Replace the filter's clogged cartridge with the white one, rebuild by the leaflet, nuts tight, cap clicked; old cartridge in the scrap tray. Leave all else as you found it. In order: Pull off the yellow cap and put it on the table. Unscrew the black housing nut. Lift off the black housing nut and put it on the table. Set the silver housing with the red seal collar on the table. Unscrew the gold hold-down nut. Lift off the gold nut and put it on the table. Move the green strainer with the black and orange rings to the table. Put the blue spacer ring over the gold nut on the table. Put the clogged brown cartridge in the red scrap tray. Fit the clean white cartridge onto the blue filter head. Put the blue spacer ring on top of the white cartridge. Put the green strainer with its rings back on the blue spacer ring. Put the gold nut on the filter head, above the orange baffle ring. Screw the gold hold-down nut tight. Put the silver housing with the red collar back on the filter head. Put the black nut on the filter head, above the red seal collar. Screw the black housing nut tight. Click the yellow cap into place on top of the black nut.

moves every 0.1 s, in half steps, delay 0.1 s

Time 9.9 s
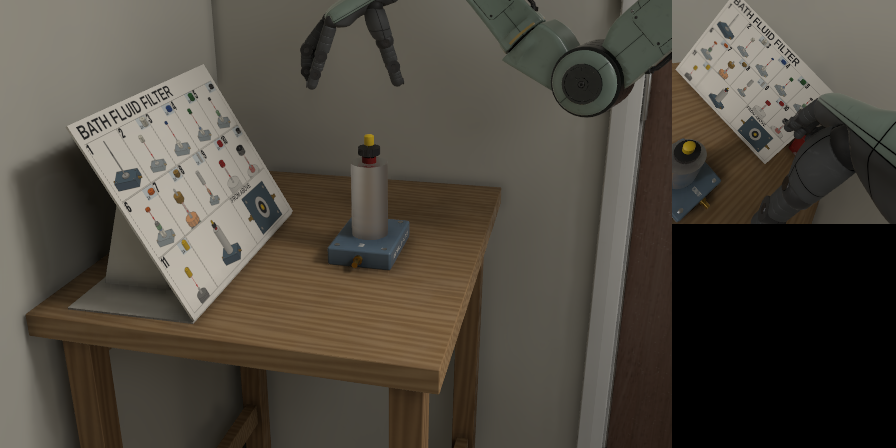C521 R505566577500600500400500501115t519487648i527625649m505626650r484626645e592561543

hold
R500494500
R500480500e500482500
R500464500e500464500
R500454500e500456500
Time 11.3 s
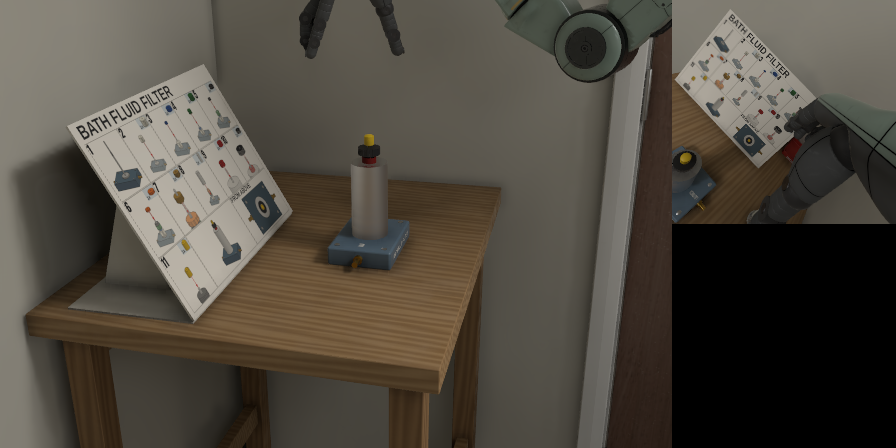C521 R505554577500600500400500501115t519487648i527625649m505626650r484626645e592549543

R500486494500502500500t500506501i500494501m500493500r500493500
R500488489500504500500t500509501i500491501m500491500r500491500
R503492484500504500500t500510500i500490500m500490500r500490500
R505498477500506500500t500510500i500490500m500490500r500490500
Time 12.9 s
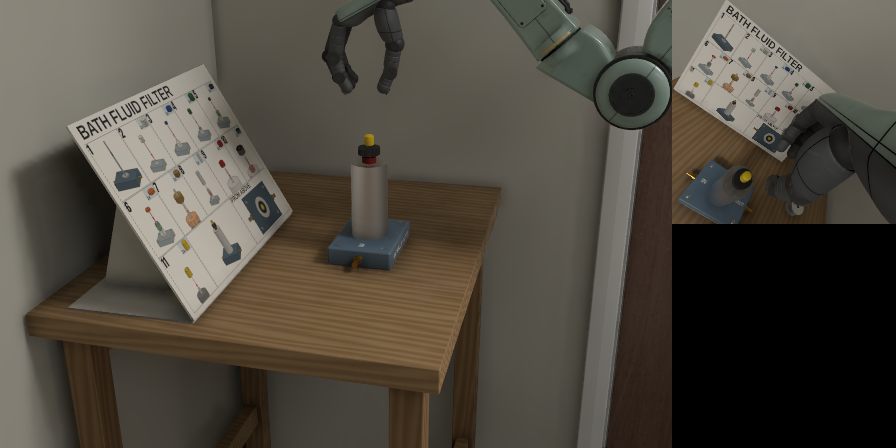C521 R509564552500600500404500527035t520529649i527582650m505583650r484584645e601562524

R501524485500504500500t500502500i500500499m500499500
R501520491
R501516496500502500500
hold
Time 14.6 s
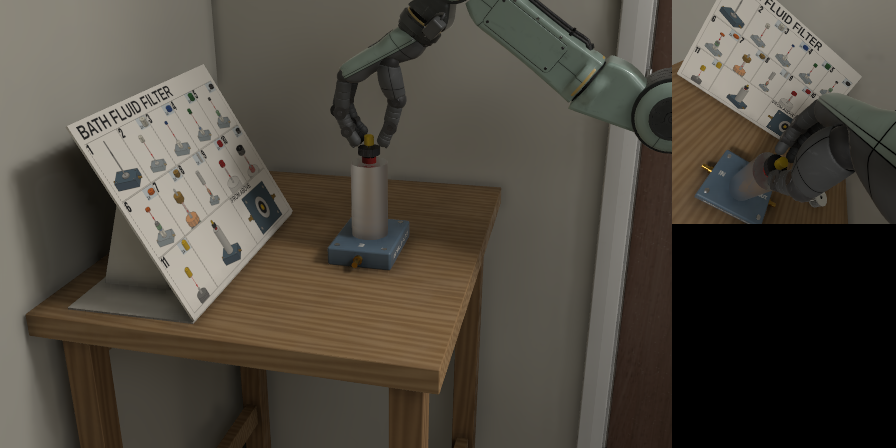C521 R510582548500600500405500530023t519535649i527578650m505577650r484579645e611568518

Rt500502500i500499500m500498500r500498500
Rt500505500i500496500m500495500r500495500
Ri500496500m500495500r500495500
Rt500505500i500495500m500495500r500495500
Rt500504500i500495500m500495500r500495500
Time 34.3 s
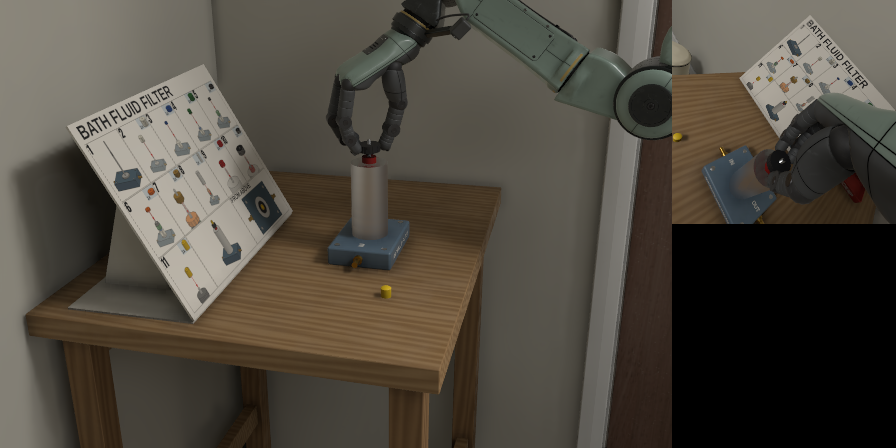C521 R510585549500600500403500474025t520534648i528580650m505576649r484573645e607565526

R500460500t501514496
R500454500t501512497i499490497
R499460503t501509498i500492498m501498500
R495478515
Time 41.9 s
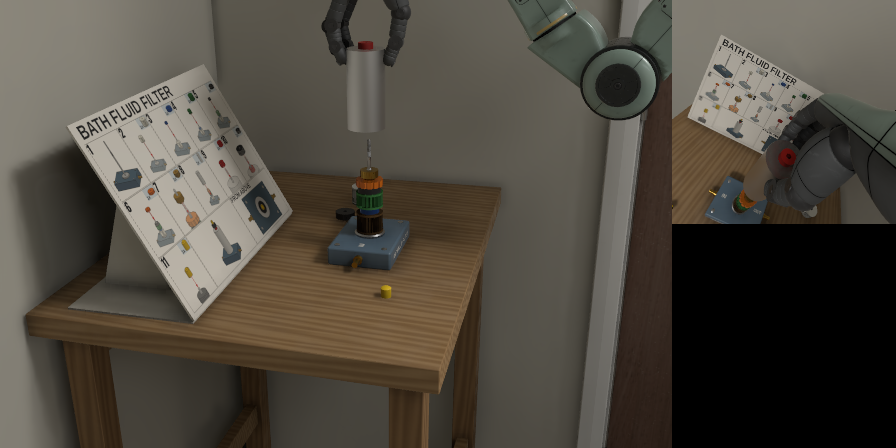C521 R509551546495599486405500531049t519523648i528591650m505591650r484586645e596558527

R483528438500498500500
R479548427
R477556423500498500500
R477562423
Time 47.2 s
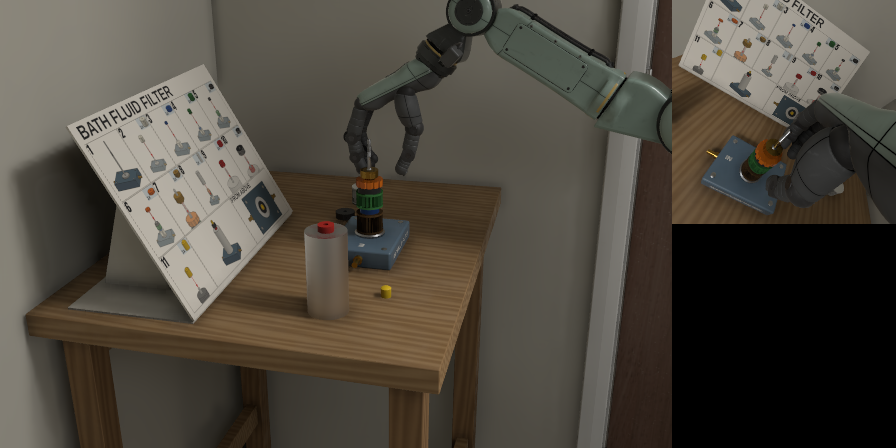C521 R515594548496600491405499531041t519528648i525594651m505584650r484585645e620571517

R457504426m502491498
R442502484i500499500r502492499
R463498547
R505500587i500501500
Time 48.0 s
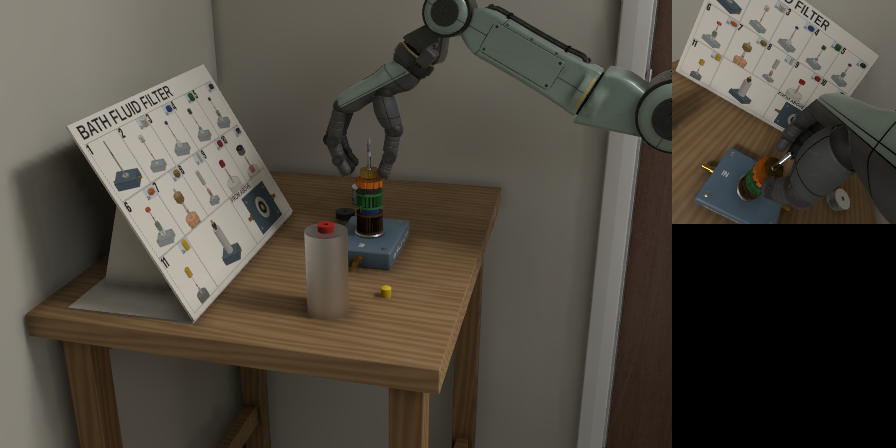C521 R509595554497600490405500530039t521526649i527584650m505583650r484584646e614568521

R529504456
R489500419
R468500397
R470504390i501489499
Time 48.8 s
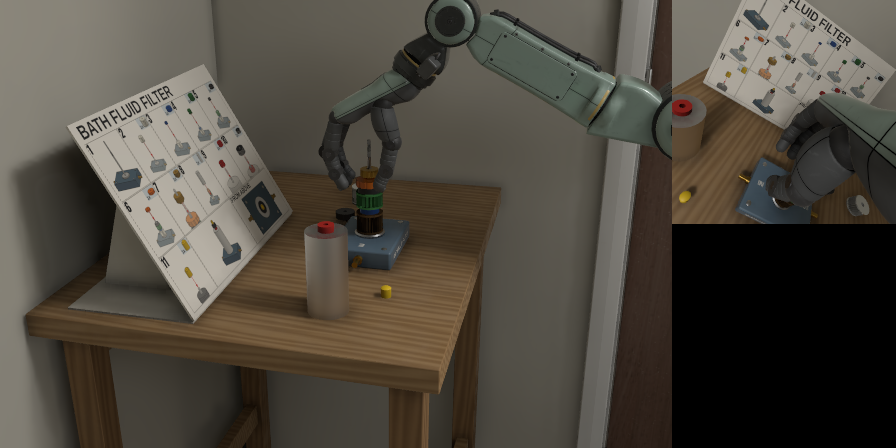C521 R505594534497600491405500530035t519528649i527583650m505583650r484584646e613569514

R532500597
R540498592
R549498557
R556500508t498503499
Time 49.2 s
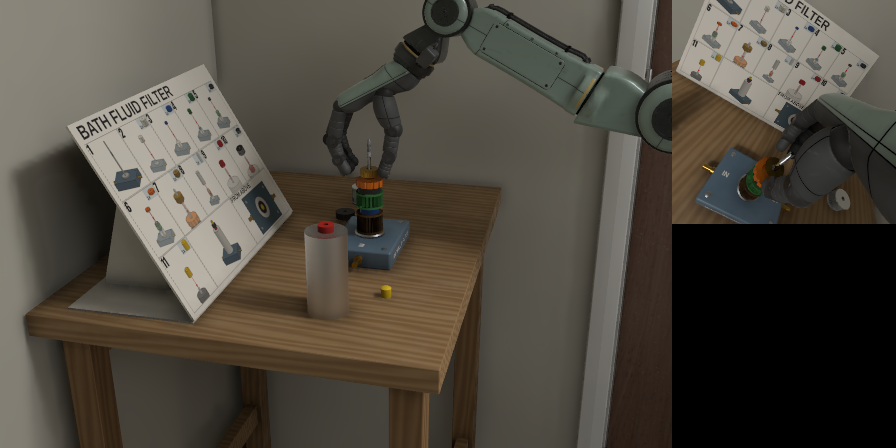C521 R509595553497600490405500530039t521526649i527584650m505584650r484584646e614568521

R529502456
R488500417
R468500397
R470504390i502489499
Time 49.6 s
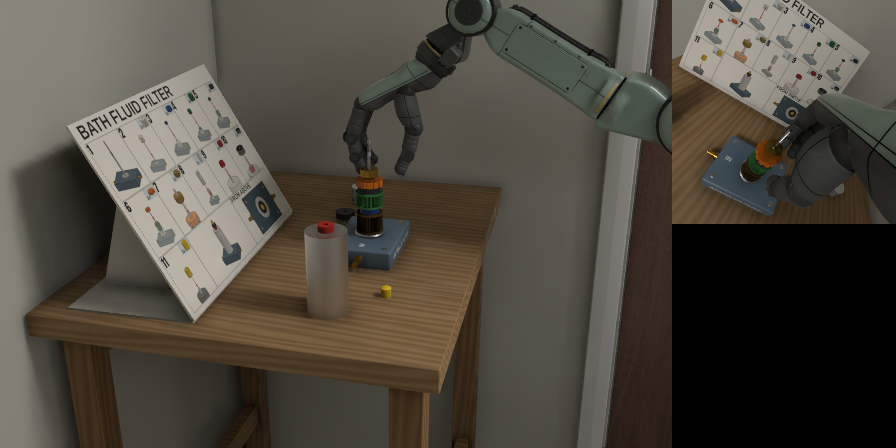C521 R515594548496600491405499531041t519529648i526593651m505584650r484584646e620571517

R460504429m501491498
R443502484i500499500
R463498545i500501500m500499500
R504500585
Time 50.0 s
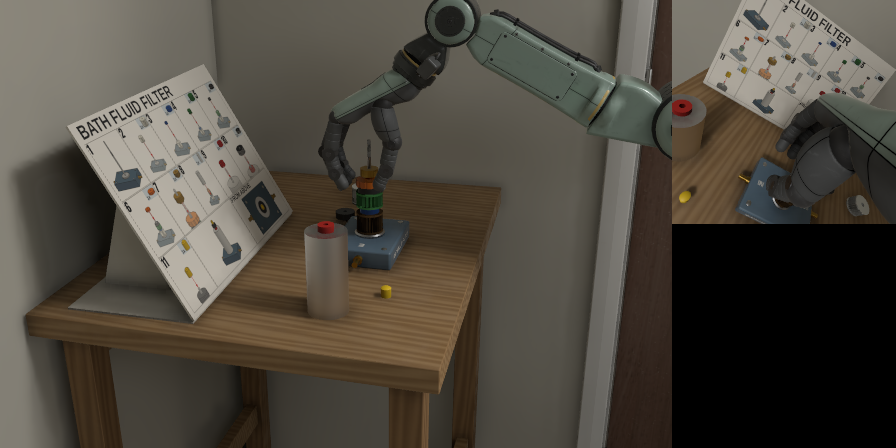C521 R505595534497600491405500530035t519529648i528582650m505583649r484584646e614569514

R532500597m500501500
R540498592
R549496557
R555500506
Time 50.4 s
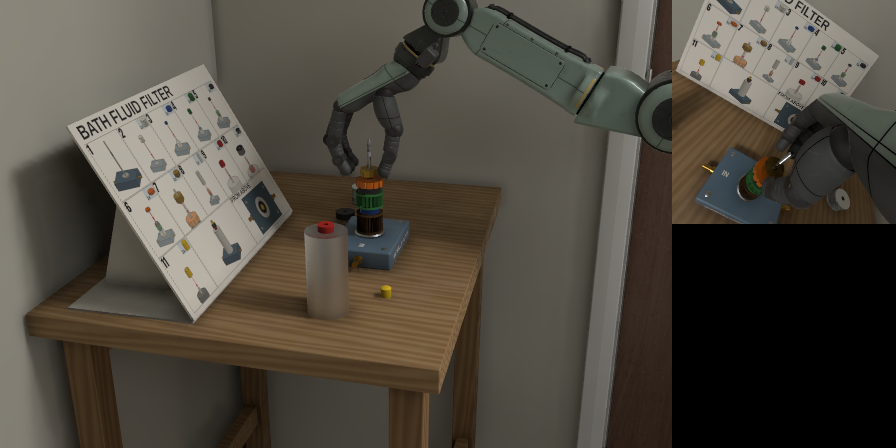C521 R509595554497600491405500530038t521526649i527584650m505584649r484584646e614568521

R527504457
R489502419
R470500396
R472502389i501490499
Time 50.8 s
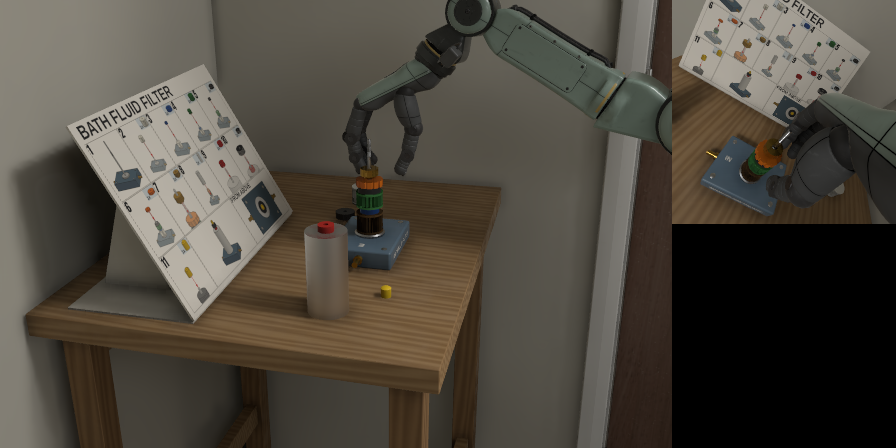C521 R514594548496600491405499531041t519528648i526593651m505584649r484584646e620571517

R458502430m501491498
R442502484i500499500m500497500
R463498545
R504500583i500501500
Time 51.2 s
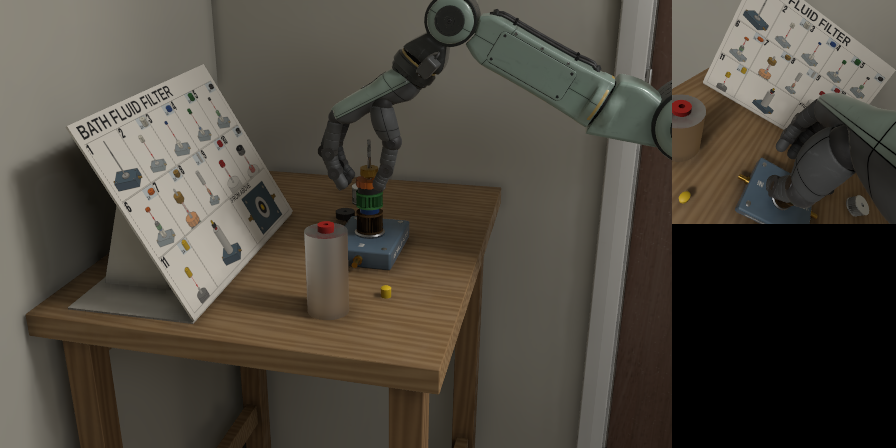C521 R505594534497600491405500530035t519529648i527583650m505584649r484584646e614569514

R532500597
R540498592
R550498559
R556500508t498503500
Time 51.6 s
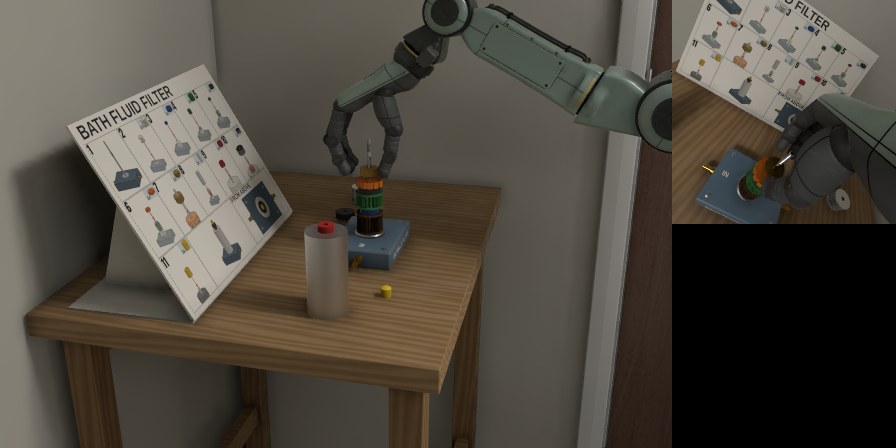C521 R509594553497600490405500530038t521526649i527584650m505583650r484584646e614568521

R529502456t500501500
R488500417
R468500397
R470504390i501489499
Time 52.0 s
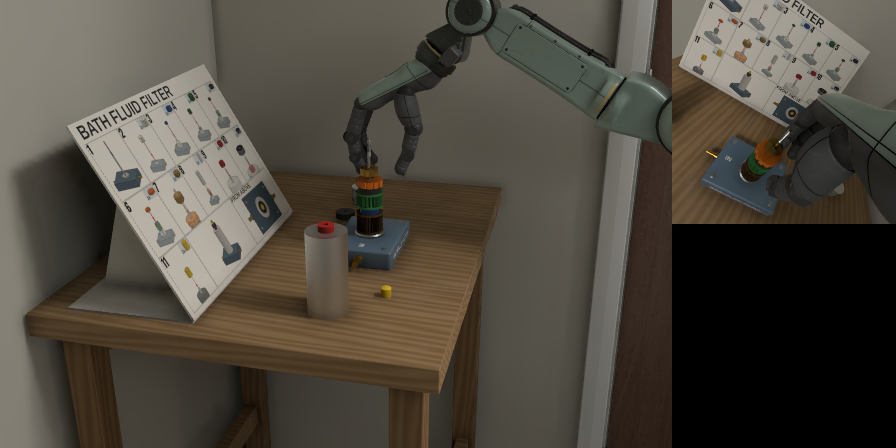C521 R514594548496600491405499531040t519529648i526593651m505583650r484584646e620571517

R460504429
R443502484i500499500
R463498545i500501500
R504500583
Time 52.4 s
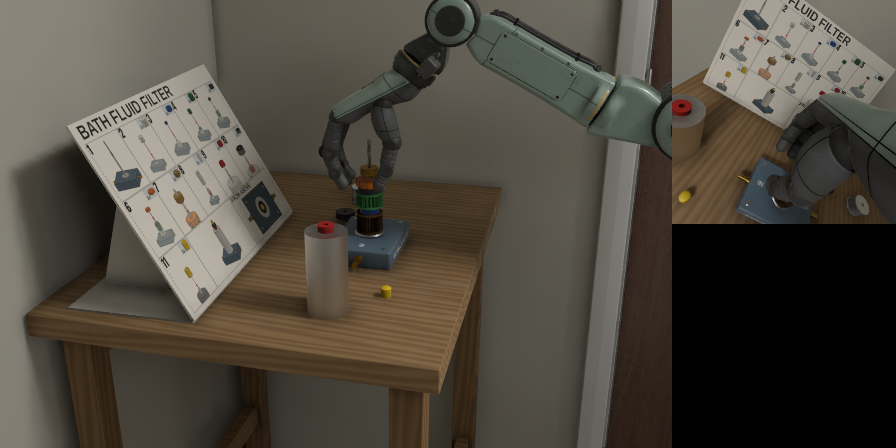C521 R505595534497600491405500530035t519529648i527582650m505584650r484584646e614569514

R532500597
R539498592
R527498565
R507500525
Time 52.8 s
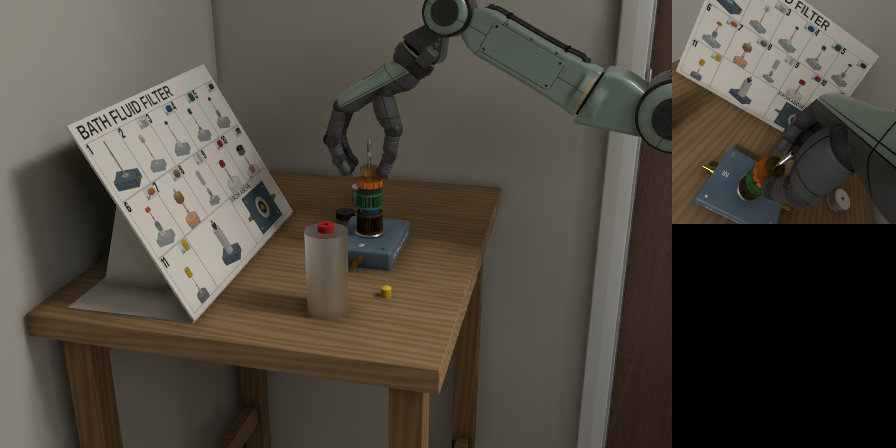C521 R509595554497600490405500530039t521526649i527583650m505583650r484584646e614568521

hold
hold
hold
hold
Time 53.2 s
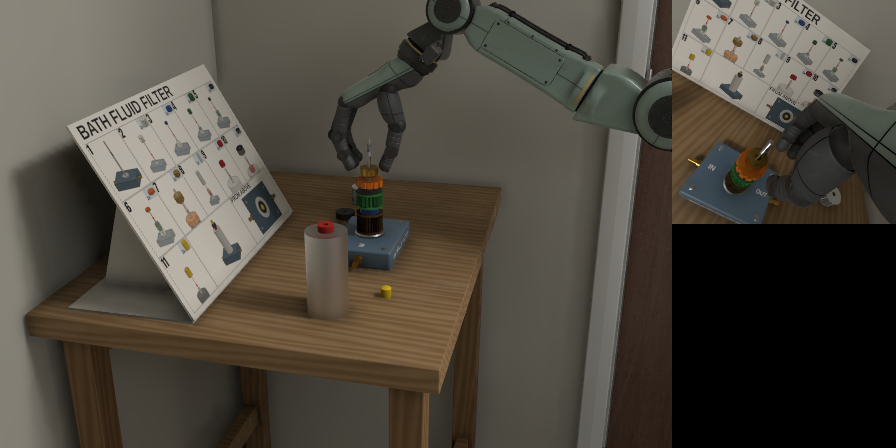C521 R510595557497600490405500530036t519529648i527583650m505583650r484584646e614568522

hold
R501500502
hold
hold
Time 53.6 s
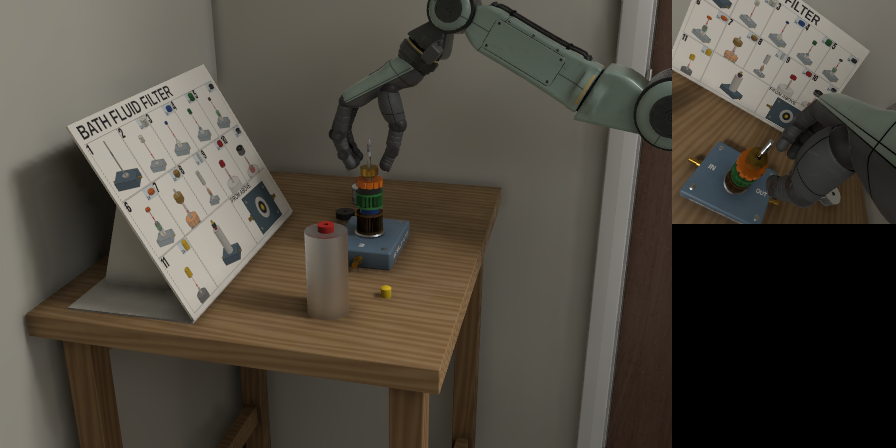C521 R510595557497600491405500530036t519529648i527583650m505583650r484584646e614568522

R530498489
R553498475
R525500445
R484500417
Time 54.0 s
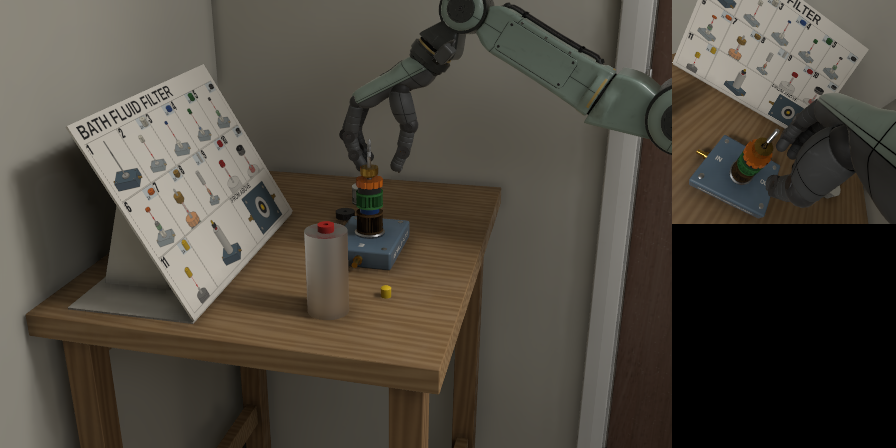C521 R516594555497600491405500530036t519529648i527584650m505583650r484584646e619570519

R467502393
R467506395i502488499
R454504436
R445500494i500499500
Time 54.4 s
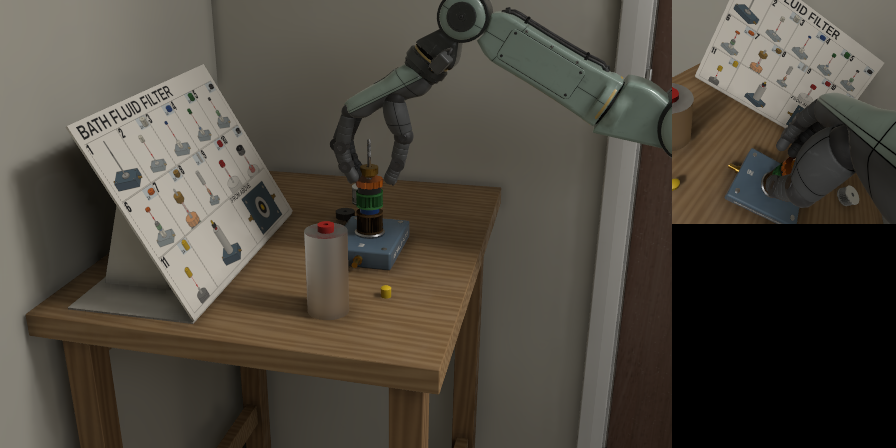C521 R510594537497600491405500531037t519529648i527584650m505585650r483590647e619571513

R473498556i500501500
R511500592
R532500599i500501500
R541498587
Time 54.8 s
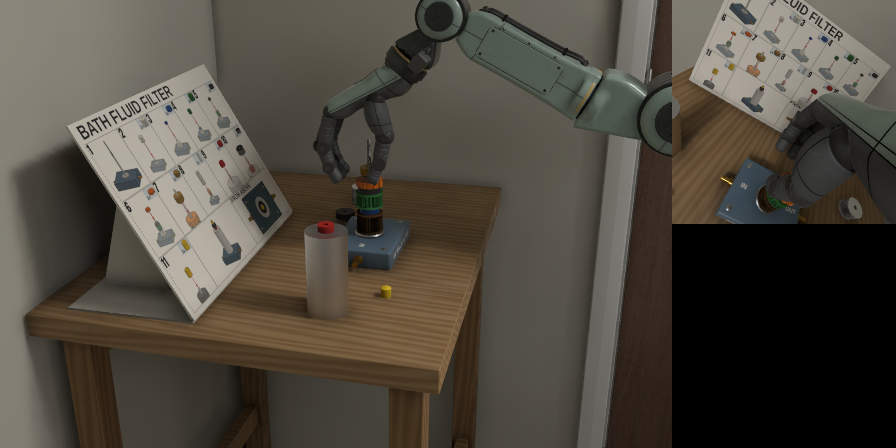C521 R505595544498600491405501530035t519529648i528583650m505584650r484584646e613568518

R551496548
R554500496
R520502448
R483502415
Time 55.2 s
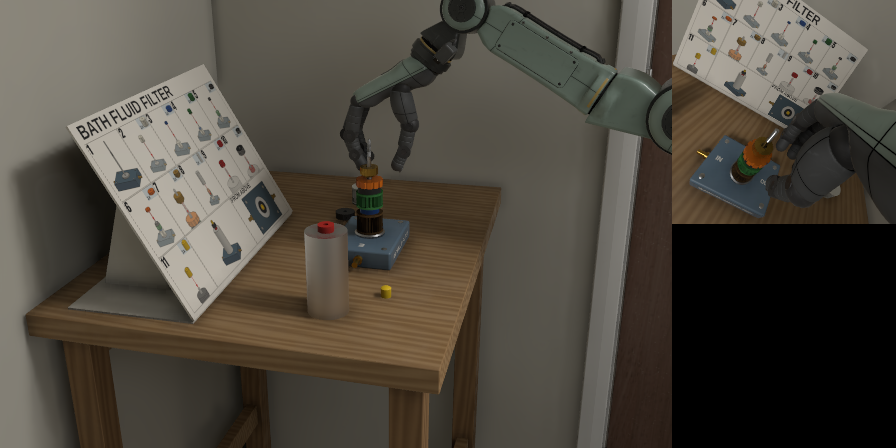C521 R516594555497599490405500530036t519528648i528584650m505583650r484584646e619570519

R469502392
R470504396i500490498
R456502441i500497500m501491498
R445500500i499500500m500498499r500494499
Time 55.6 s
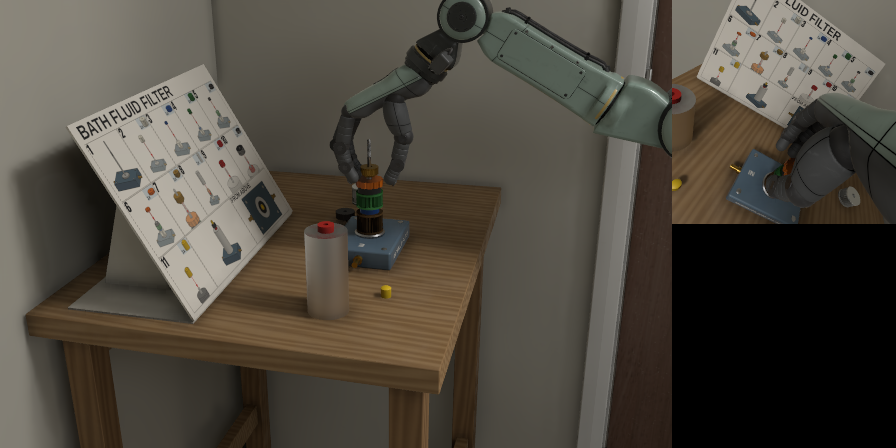C521 R510594536497600491405500530036t519529648i527584650m505585650r484589646e619571513

R470498555i500501500r500499500
R509502588i500501500m500501500
R534502596
R543498587
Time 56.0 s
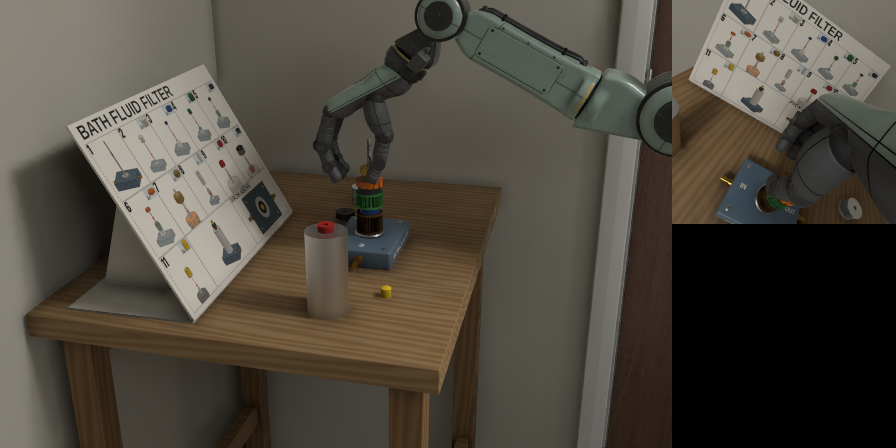C521 R505595545498600491405501530035t519529648i527583650m505583649r484584646e613568518

R550496546
R551500495
R520502447
R482500413
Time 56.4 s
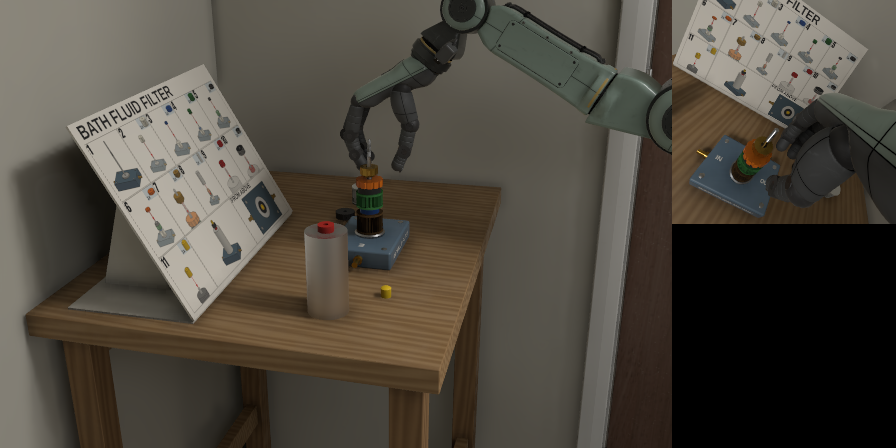C521 R516594555497599490405500530036t519528648i527584650m505584650r484584646e619570519

R469502392
R471504398i501490499
R456504441i500497499m501491498
R444502496i500499500m500498500r500493498
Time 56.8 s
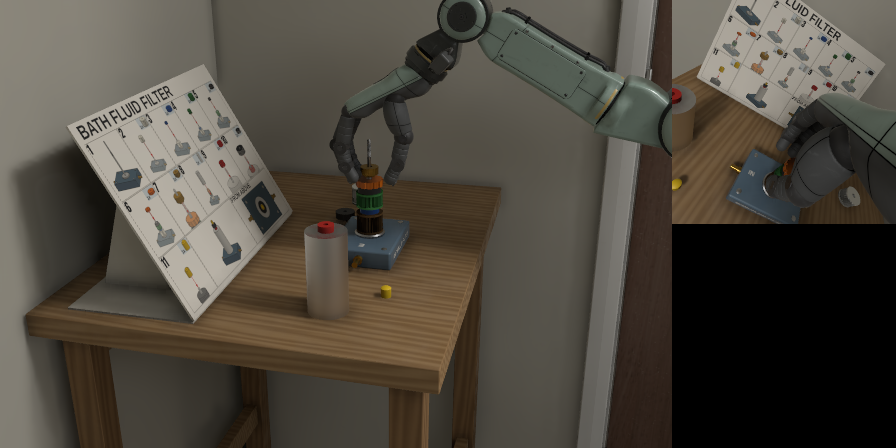C521 R510594536497600491405500530037t519529648i527584650m505585650r484590647e619571513

R467498539i500501500r500499499
R508500559m500501500
R534500560
R541496551503500501500
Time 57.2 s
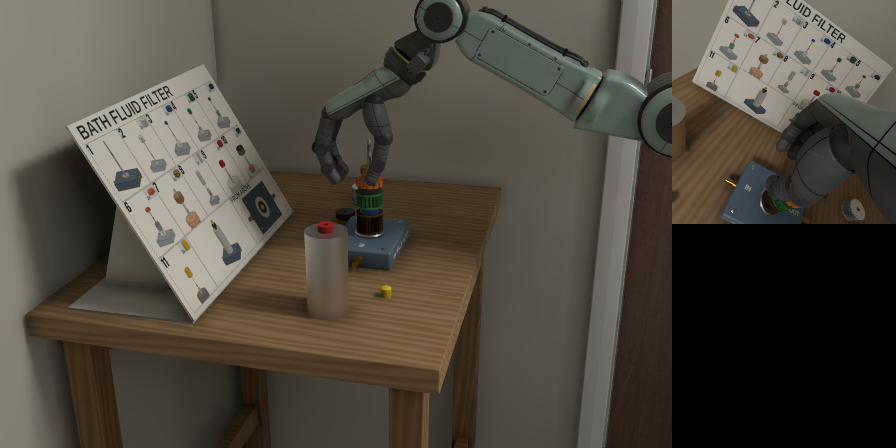C521 R505595541498600491405501530035t519529648i527583650m505583650r484584645e613568516

R526494527512500498500
R506492506517500494500t500501500i500499500m500499500r500499500
R497498497513500494500t500504500i500496500m500495500r500496500
Rt500508500i500492500m500492500r500492500
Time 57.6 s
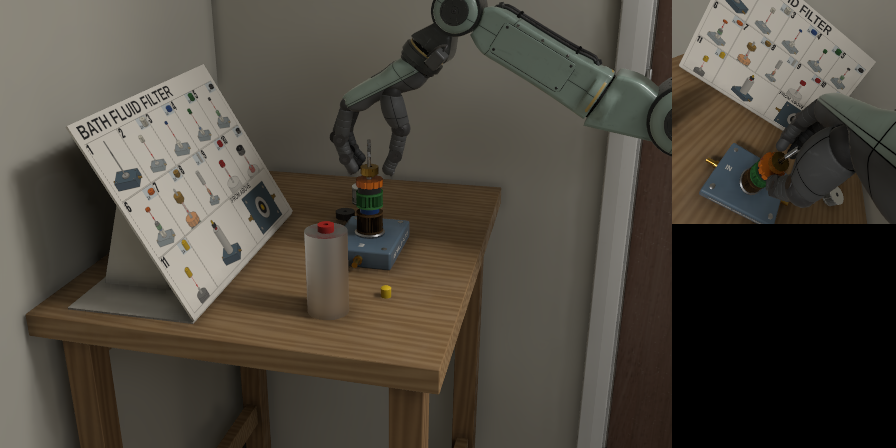C521 R511593549499600498405500530035t519529648i527583650m505584650r484584645e616569517

R499502498502500499500t500510500i500490500m500490500r500490500
Rt500501500i500499500m499500500r500495500
Rt501505499i500498499m500501500r500498500
R500502500t502510497i499495498m500501499
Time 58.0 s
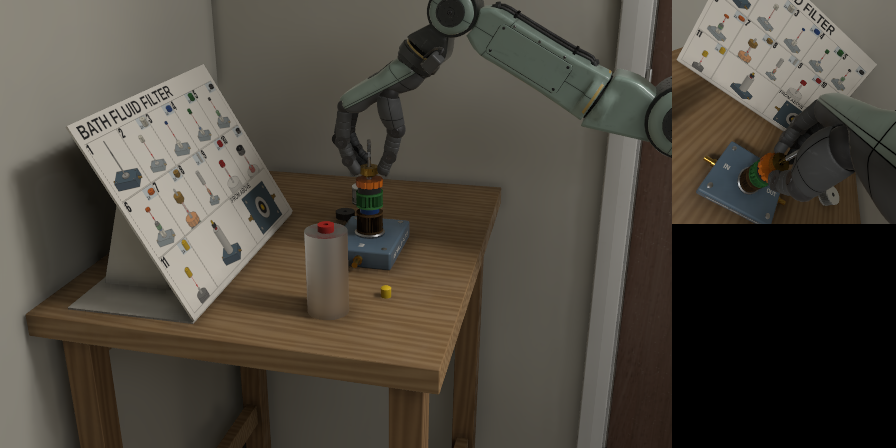C521 R510594548500600500405500530022t519535649i528577650m505575650r484574645e615569517

Rt502513496i499493498m501497499
Rm500498499
R500500500500496500500t501512497i500491498m500497500r500498500
R498500501500476500500i500490497m500497499
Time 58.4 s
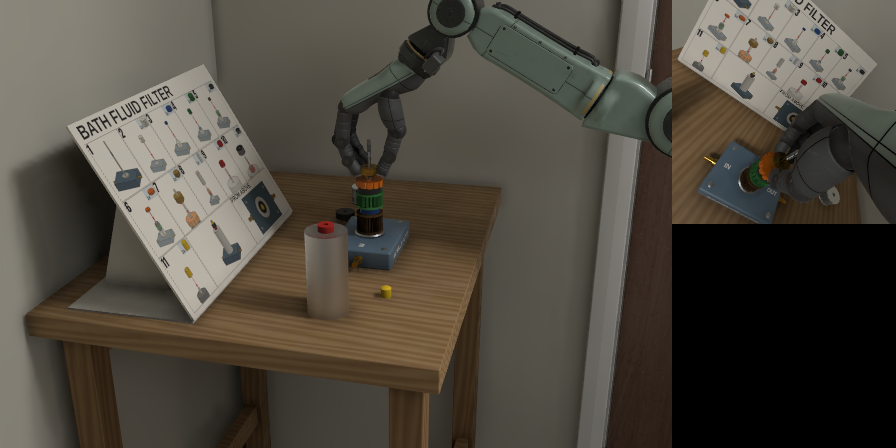C521 R511594548500600500405500530020t520538648i527578650m505575649r484574645e615569517

R499500503500454500500
R499500503500440500500t502512497i499490497m500497499r500498500
R498498501498432501500
R500496500498440501500
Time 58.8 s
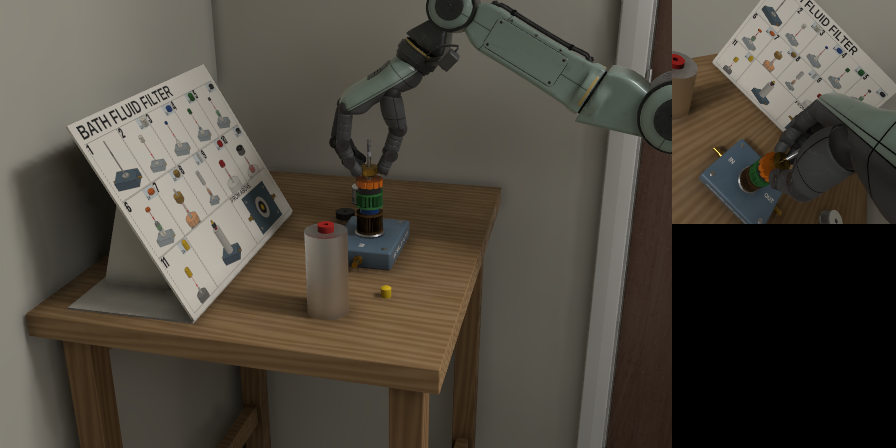C521 R510594548500600501400500500019t519537648i527577650m505574649r484572645e613568520

R501494502500456500500
R501480502500476500500
R500460500
R500440500
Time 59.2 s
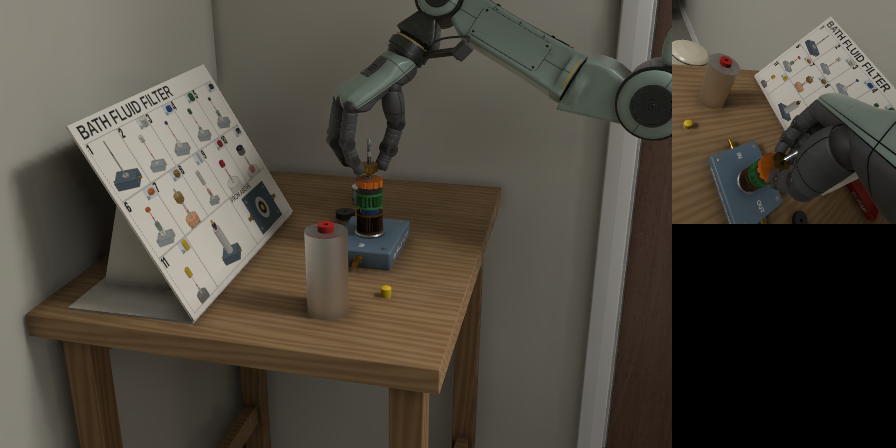C521 R510592548500600501406500466019t519537648i527577650m505574649r484571645e608565526

R500428500
R500434500
R501450502
R509472514499504498500
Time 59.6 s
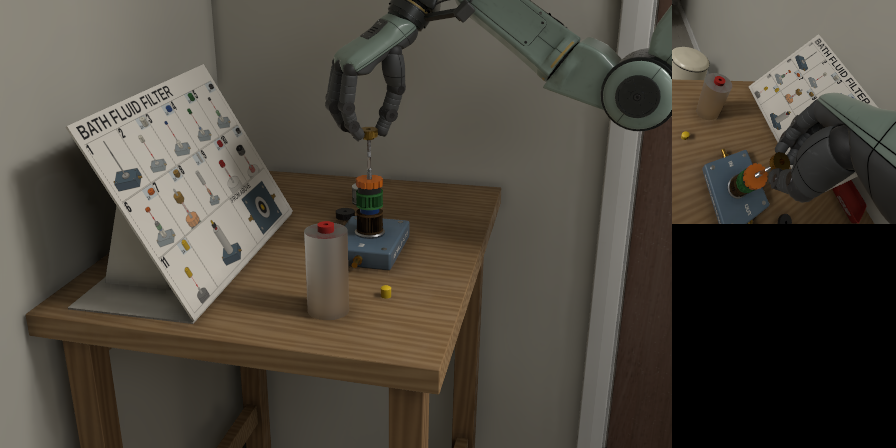C521 R510578549499600501406500466019t519537648i527577650m505574649r484571645e604562528

R518494528499510498500
R527518541500516500500
R537538553500522500500
R539554558500524500500
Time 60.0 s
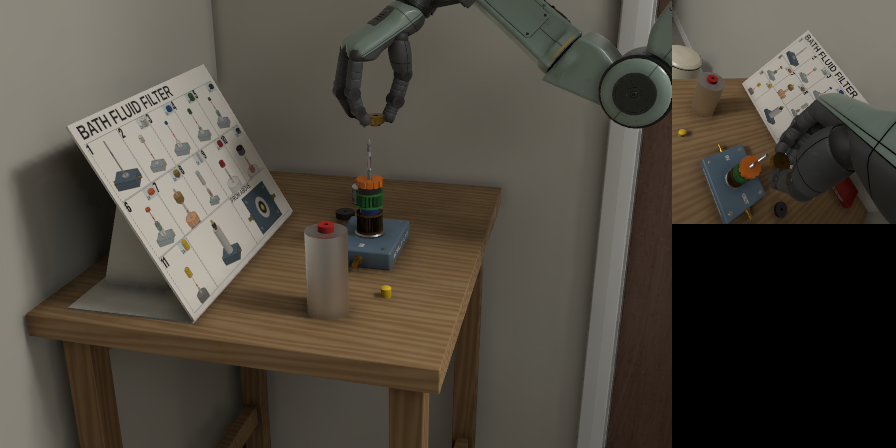C521 R514576554500600500404500473019t519537648i527577650m505574649r484571645e605563530

R539564556500522500500
R538572555500522500500
R535578551500520500500
R530582544502518499500
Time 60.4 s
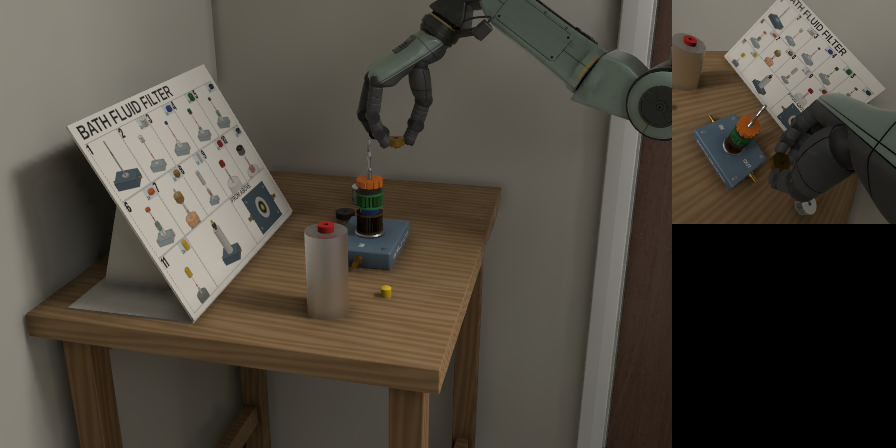C521 R523590567500600499400500490019t519537648i527577650m505574649r484571645e616567529

R528586539502516499500
R523588530503512501500
R517588526503510501500
R510578516502506499500
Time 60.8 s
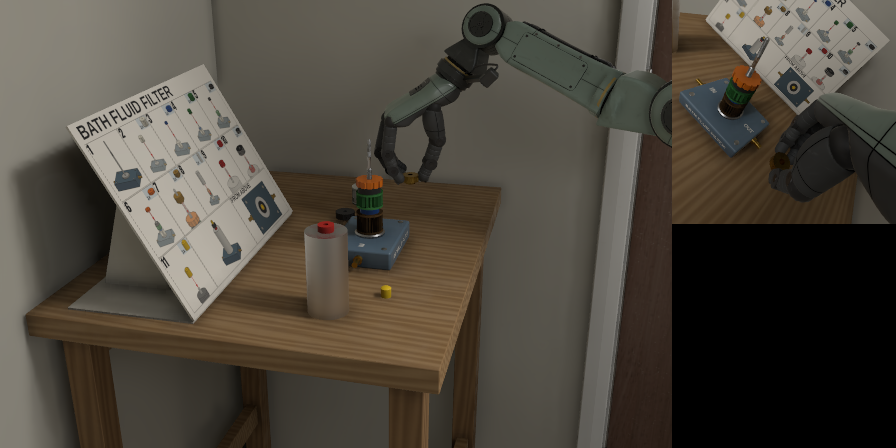C521 R529609576500600499400500502019t519537648i527577650m505574649r484571645e623570526

R505564507502504499500t501511497i500492498
R503544501t500505499i500497499m500499500
R502526499501500502500t500499500i500501500m500501500
R500512500r500501500
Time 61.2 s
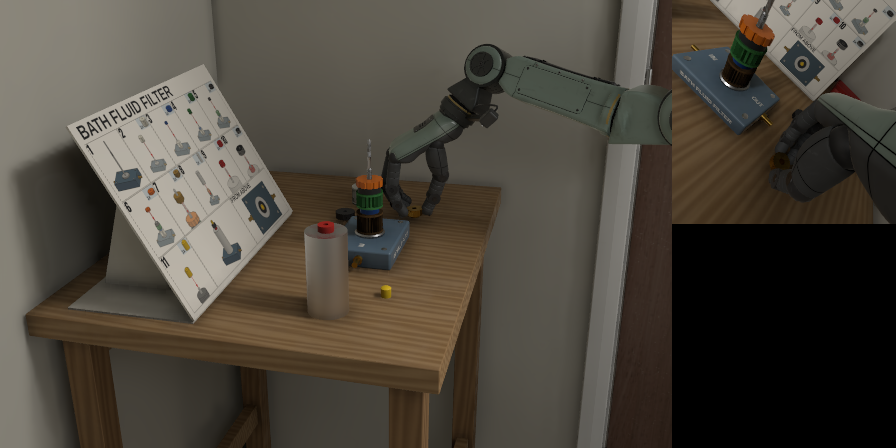C521 R531623578501600500400501506020t519537648i527578650m505574649r484571645e625571525

R500506500t500499500m500501500r500502500
Rt500499500i500501500m500501500r500502500
R499500498t500498500i500502500m500503500r500503500
Rt500493500i500507500m500507500r500507500
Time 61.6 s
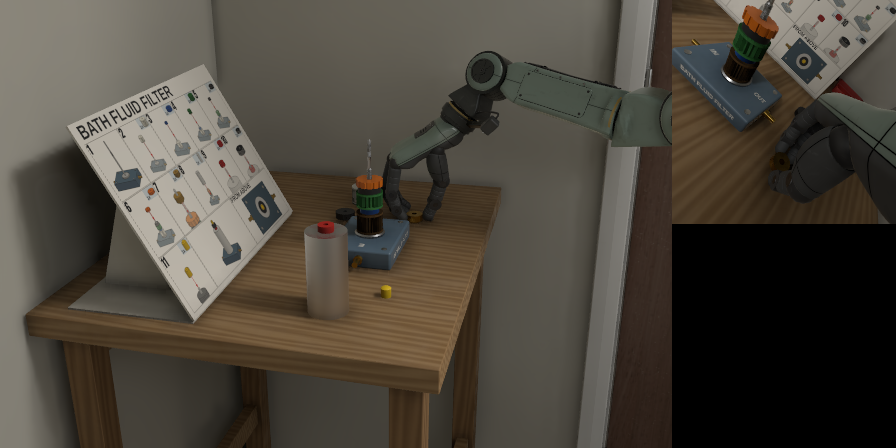C521 R531625578500600500400500506023t519535648i527579650m505575649r484572645e626571525

Rt501492500i500507500m500508500r500511500
Rt501495500m500506501r500510500
hold
hold
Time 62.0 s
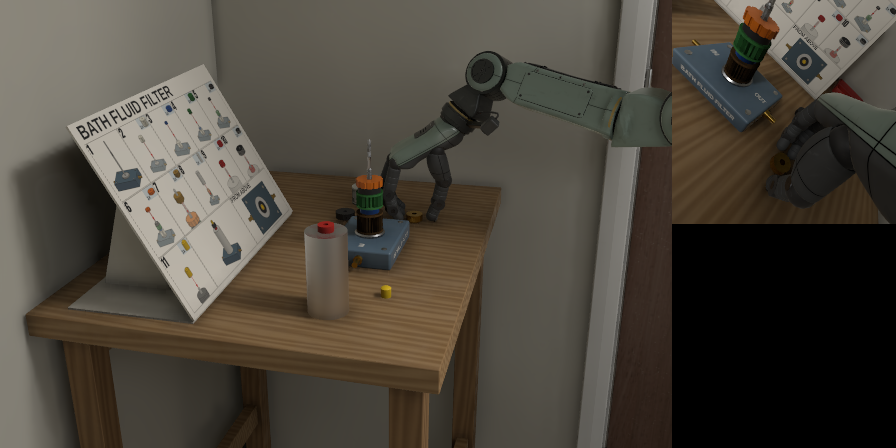C521 R531625578500600500400500506038t520528648i527586650m505583649r484583645e626571525

R498500501
hold
hold
Ri500499500
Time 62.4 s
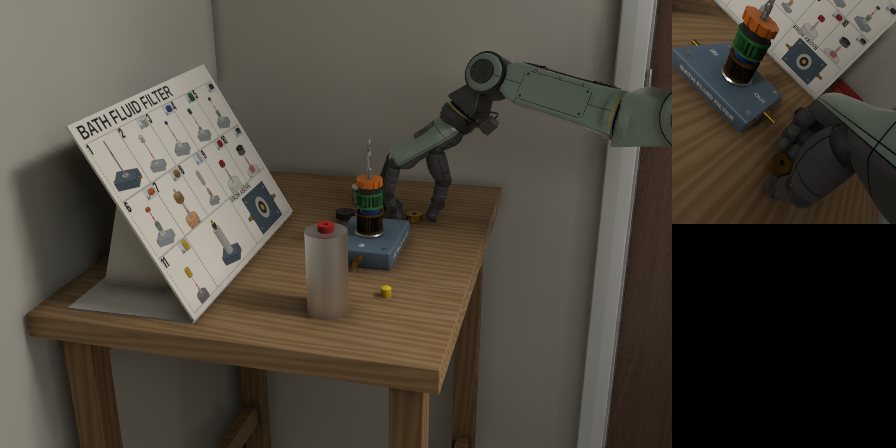C521 R530625578500600500400500506039t520528648i527586650m505584650r484585645e625571525

hold
R500492500t500496500i500503500m500504500r500503500
R500474500t500493500i500507500m500507500r500507500
R497450497m500507500
R489428487500504500500i500503500r500504500
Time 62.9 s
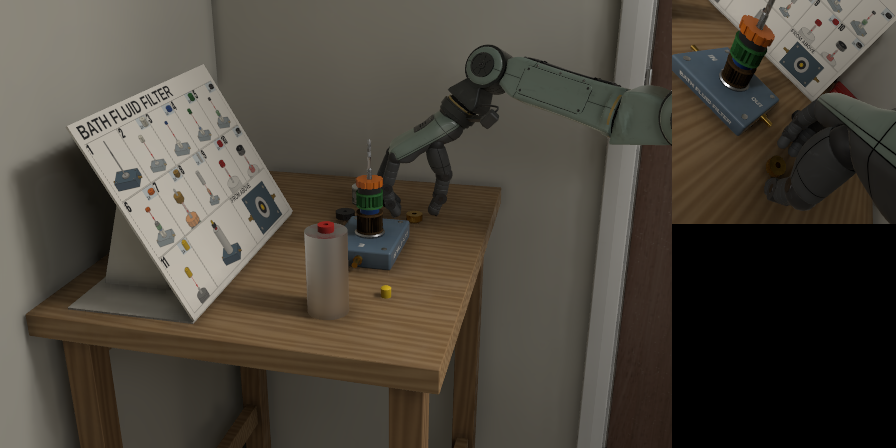C521 R530621578500600500400500506048t520523648i527591650m505590650r484590645e625571525

R478418474500508500500
R467422459499510498500
R458428447499512498500
R451436439500514500500
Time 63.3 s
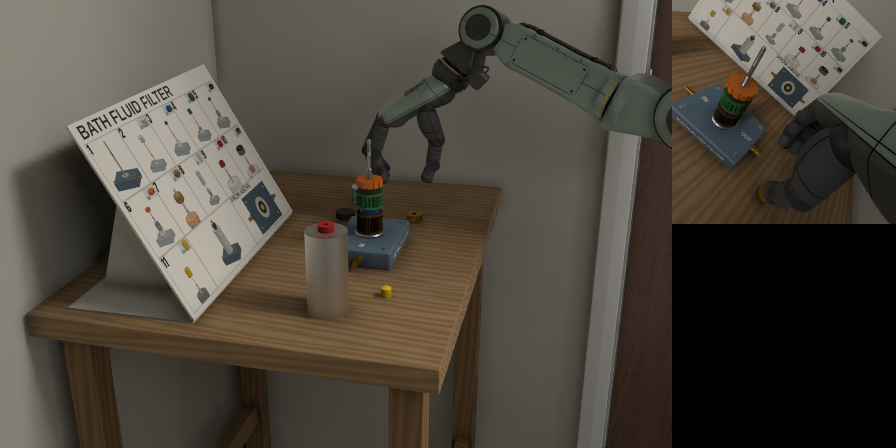C521 R525604571500600500401500512052t520521648i527592650m505592650r484592645e623570524

R447446434500516500500
R448458429500516500500
R455472431500516500500
R467490442500512500500
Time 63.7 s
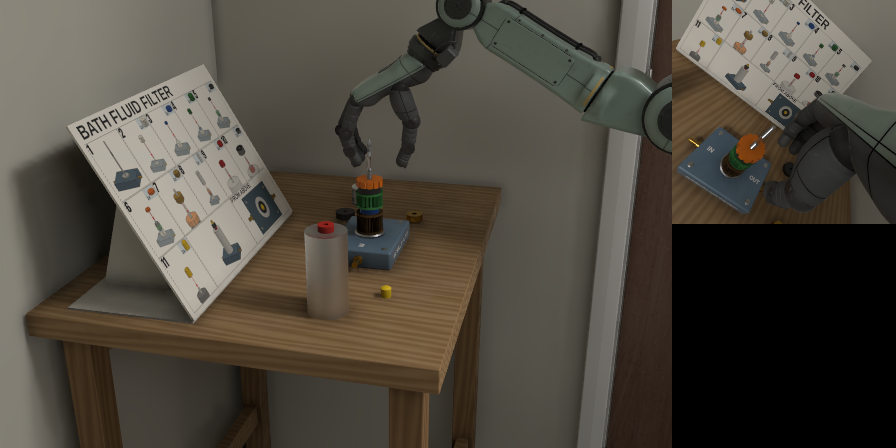C521 R513593556500600501403500525052t520521648i527592650m505592650r484592645e616569520

R481506458498508501500
R494520477498504501500
R500534489
R502546495
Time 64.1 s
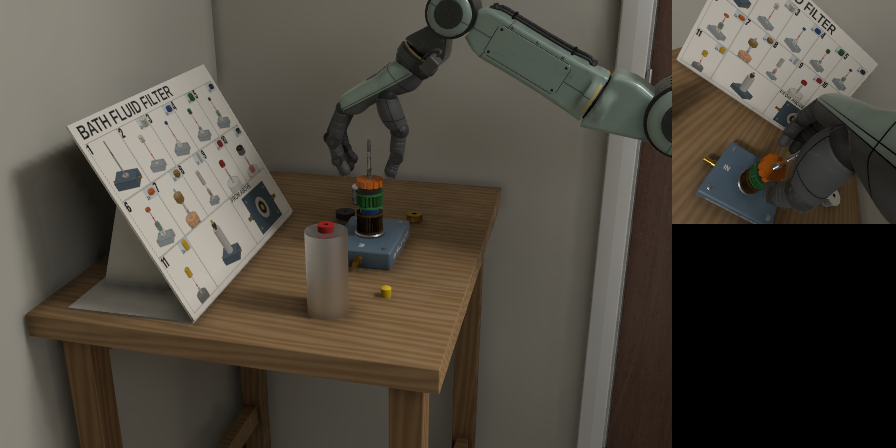C521 R510595548500600500405500530052t520521648i527592650m505592650r484592645e615569517

R502546499
R500536500
R500520500t500503500i500498500m500497500r500498500
R500510500t500507500i500494500m500493500r500494500
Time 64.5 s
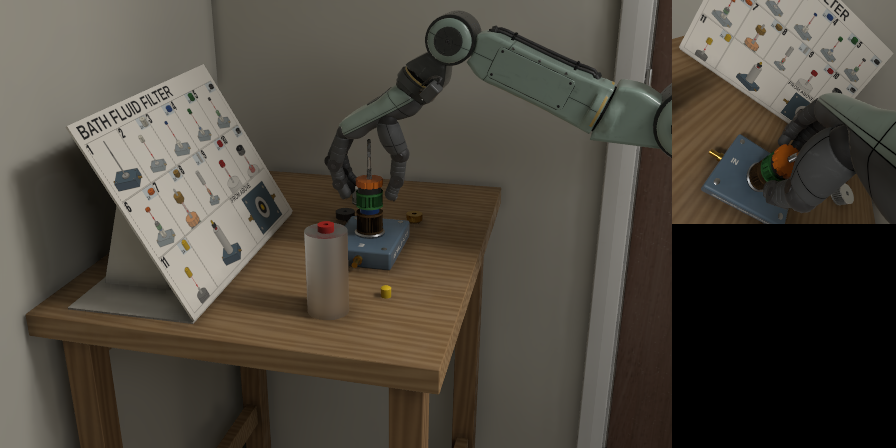C521 R510604548500600500405500530052t520521648i527592650m505592650r484592645e618570516

R500504500t500510500i500491500m500490500r500491500
R500502500t500510500i500490500m500490500r500490500
R500502500t500497500i500495500m500495500r500496500
Rt500499500i500499500m500499499r500495500
